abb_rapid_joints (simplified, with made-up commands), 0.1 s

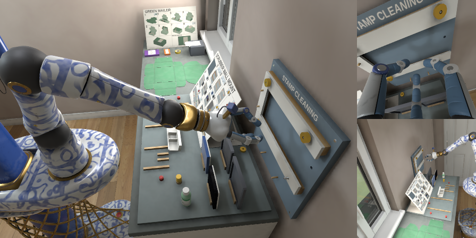R joints 57 26 51 112 8 -20 111, 693 -124 334, 94 -7 -33, -29 -64 -71, 34, tips 0 -25 147, 22 12 147, -21 12 147. Torso joints 589. Base. Camera 460 -555 801, 3 74 -67, 100 -8 -4
MoveAbsJ [56.8,26.1,51.3,112.2,7.7,-20.1,110.9], v10, fine, tool0;
g_MoveTo 33.7;
Set_thumb [0.0,-24.7,146.9];
Set_index [21.8,12.5,146.6];
Set_middle [-21.4,12.4,146.6];
Set_torso [589.1];
Set_base [0.0,0.0,0.0];

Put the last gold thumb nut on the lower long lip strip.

MoveAbsJ [46.6,21.9,41.0,111.3,13.8,-14.8,102.3], v500, fine, tool0;
g_MoveTo 34.2;
Set_index [22.2,11.9,146.8];
Set_middle [-21.1,13.3,146.6];
Set_base [-0.1,0.0,0.0];
